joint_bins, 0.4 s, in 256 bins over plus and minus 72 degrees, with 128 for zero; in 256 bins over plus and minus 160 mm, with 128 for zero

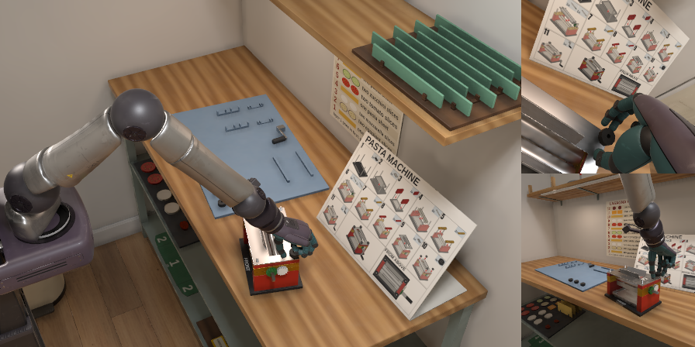R joints 37 51 16 95 78 -3 -93, 596 -216 130, -1 0 -100, 96 -27 -1, 35, tips 15 22 124, 24 72 125, 6 72 125, -10 40 66, -21 39 60. Torso joints 842. Base. Camera 64 -1123 1290, 33 68 -65, 89 -45 -1

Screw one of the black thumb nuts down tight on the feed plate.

130 140 116 100 85 194 108 91 128 128 128 128 128 128 128 128 128 128 128 128 128 128 128 128 128 128 128
